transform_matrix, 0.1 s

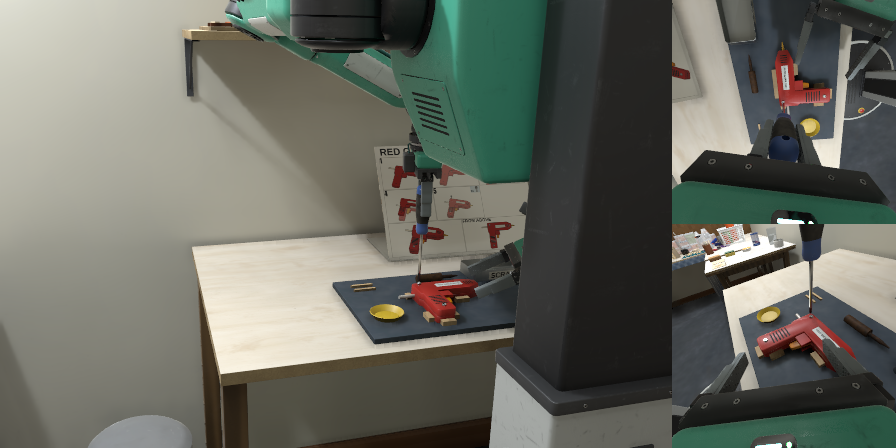R 410 -141 84, 30 83 -47, 94 -34 0, 110. L 506 -60 211, 1 -3 -100, -96 26 -1, 31. Base. Camera -686 461 562, 92 -26 -29, -27 -96 1
right matrix: 0.162 0.939 0.303 0.410 0.440 -0.344 0.830 -0.141 0.883 -0.001 -0.469 0.084; gripper: 0.110
left matrix: -0.263 -0.965 0.006 0.506 -0.964 0.263 -0.029 -0.060 0.026 -0.013 -1.000 0.211; gripper: 0.031
base: 0.000 0.000 0.000

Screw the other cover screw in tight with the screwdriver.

right matrix: 0.162 0.939 0.303 0.410 0.440 -0.344 0.830 -0.141 0.883 -0.002 -0.469 0.084
left matrix: 0.211 -0.977 0.028 0.507 -0.977 -0.211 -0.031 -0.060 0.036 -0.021 -0.999 0.212; gripper: 0.000
